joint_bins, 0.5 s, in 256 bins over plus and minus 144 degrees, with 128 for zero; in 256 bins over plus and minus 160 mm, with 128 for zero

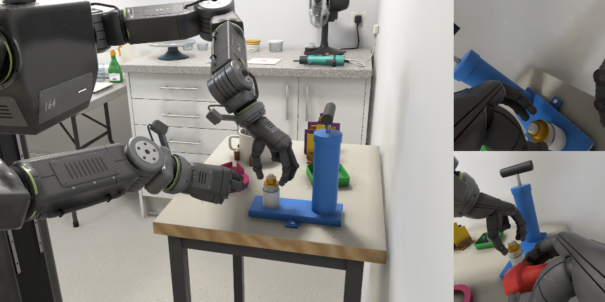R joints 58 59 -86 125 -163 29 -61, 462 -57 934, 2 81 -59, 100 -3 0, 33, tips 15 13 104, 20 58 105, 6 58 106, -8 36 47, -18 35 43. L joints 97 23 -113 101 53 -56 79, 546 5 927, 0 0 -100, -96 28 0, 36, tips 12 -15 104, 20 -63 105, 5 -64 105, -8 -33 54, -18 -32 50. Torso joints 727. Base. Camera 656 -796 1292, -23 91 -36, 97 23 -3

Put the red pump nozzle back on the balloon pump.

142 125 120 125 146 130 106 55 127 128 128 128 128 128 128 128 128 128 128 128 128 128 128 129 135 131 134 127 129 134 115 128 128 128 128 128 128 128 128 128 128 127 129 128 128 128 127 128 128 128
